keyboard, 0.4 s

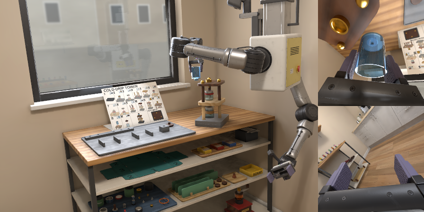R 540 662 1353, -56 -5 -82, -72 52 46, 94. L 228 187 1960, 1 96 26, -100 0 3, 58. Base. Camera 1344, -1 21 98, 100 6 0

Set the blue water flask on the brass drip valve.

L> d62 r22 s19 x10
